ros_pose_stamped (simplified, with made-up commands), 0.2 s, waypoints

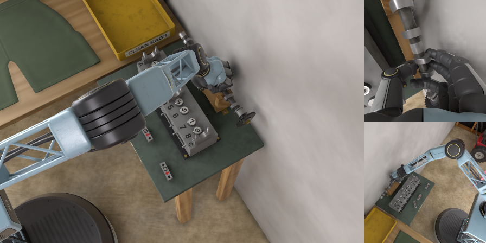R 930 37 952, 44 -3 -90, 85 -30 43, 14, tips 0 -21 176, 30 8 173, 0 16 175, -30 -22 137. Base. Camera 457 -496 2252, 20 34 -92, 85 -53 -1
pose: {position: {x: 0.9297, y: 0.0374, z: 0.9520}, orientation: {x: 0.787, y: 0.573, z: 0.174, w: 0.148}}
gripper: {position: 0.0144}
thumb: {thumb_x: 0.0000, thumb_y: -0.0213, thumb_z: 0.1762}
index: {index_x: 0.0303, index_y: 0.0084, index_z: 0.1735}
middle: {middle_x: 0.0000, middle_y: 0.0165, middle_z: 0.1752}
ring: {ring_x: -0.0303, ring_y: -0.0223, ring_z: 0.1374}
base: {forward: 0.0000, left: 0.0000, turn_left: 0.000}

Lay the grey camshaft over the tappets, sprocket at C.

pose: {position: {x: 0.9276, y: 0.0369, z: 0.9732}, orientation: {x: 0.789, y: 0.571, z: 0.178, w: 0.142}}
gripper: {position: 0.0000}
thumb: {thumb_x: 0.0000, thumb_y: -0.0070, thumb_z: 0.1749}
index: {index_x: 0.0303, index_y: -0.0032, index_z: 0.1677}
middle: {middle_x: -0.0010, middle_y: 0.0044, middle_z: 0.1694}
ring: {ring_x: -0.0303, ring_y: -0.0224, ring_z: 0.1364}
